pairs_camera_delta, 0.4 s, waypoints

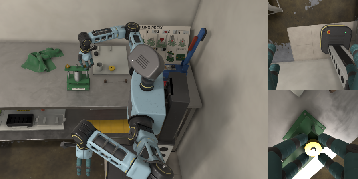R -311 -155 1705, -10 63 77, 71 59 -39, 15, tips 18 -16 131, 19 16 131, -19 16 131, -19 -15 131. L -204 289 1107, -10 62 78, 2 -78 63, 112, tips 19 66 131, 19 -66 131, -19 -66 131, -19 66 131. Base. Camera 1450, 10 -62 -78

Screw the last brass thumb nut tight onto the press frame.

R: position x=+0 y=+2 z=+2 rotation rx=+5.7 ry=-34.8 rz=-43.4 grip=-14 thumb thumb_x=+0 thumb_y=+9 thumb_z=+0 index index_x=+0 index_y=-7 index_z=+0 middle middle_x=+0 middle_y=-7 middle_z=+0 ring ring_x=+0 ring_y=+8 ring_z=+0 | L: position x=+0 y=+0 z=+0 rotation rx=+0.1 ry=-0.1 rz=+0.1 | base forward=+0 left=+0 turn_left=+0.0
